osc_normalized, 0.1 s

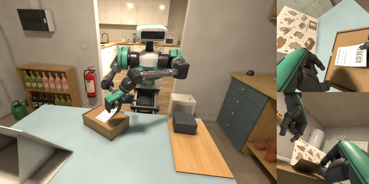R 454 -216 906, 85 -41 -33, 20 -33 92, 0, tips 15 39 124, 17 50 125, 6 45 63, -10 43 56, -22 42 51. L 572 -156 963, 0 0 -100, -24 97 0, 15, tips 15 -25 124, 15 -68 125, 7 -43 74, -10 -40 66, -22 -39 60. Base. Camera 1120 15 1341, -90 -7 -43, -10 99 4

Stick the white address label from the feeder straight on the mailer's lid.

[0.003, -0.006, 0.002, 0.000, 0.000, -0.011, 1.00, 0.000, 0.000, 0.000, 0.000, 0.000, 0.000, 0.000, 0.000, 0.000, 0.000, 0.000, 0.000, 0.000, 0.000, 0.000, -0.030, -0.094, -0.028, 0.000, 0.000, 0.000, 0.67, 0.000, 0.000, 0.000, 0.000, 0.000, 0.000, 0.000, 0.000, 0.000, 0.000, 0.000, 0.000, 0.000, 0.000, 0.000, 0.000, 0.000, 0.000]
